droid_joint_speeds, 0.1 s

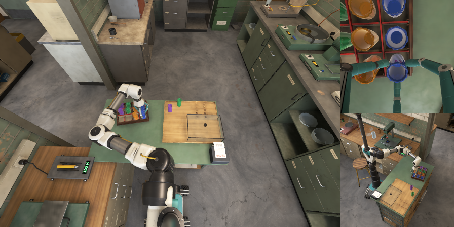R joints 77 18 93 87 -77 -90 96, 239 -693 76, 0 0 -100, -93 37 0, 40, tips 0 -26 199, 22 13 199, -23 13 199. Torso joints 468. Base. Head -88 58. Camera -20 -80 1080, 2 -52 -85, -100 -3 0

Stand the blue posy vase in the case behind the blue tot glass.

[0.11, 0.01, -0.15, 0.04, -0.10, -0.12, -0.02, 0.75, 0.000, -0.010, 0.001, 0.016, 0.012, 0.001, -0.018, 0.012, 0.002, 0.000, 0.000, 0.000, 0.00, 0.00, 0.00]
